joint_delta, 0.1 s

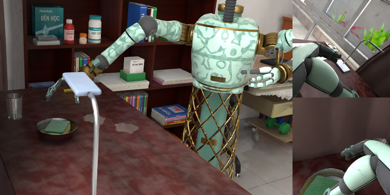R joints 108 18 -40 79 -22 32 110, 501 -492 125, 74 10 -67, 17 -99 4, 81, tips 13 -11 103, 18 89 104, 3 90 105. L joints 144 49 13 130 126 -39 -114, 435 96 280, 26 -96 -15, -97 -26 2, 81, tips 13 10 103, 18 -89 104, 3 -89 105. Torso joints 653. Camera 1553 39 567, -92 -21 -34, -25 96 9

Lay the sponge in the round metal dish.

R559501485553466511494500t500500500i500500500m500500500 L499499501498500501501500
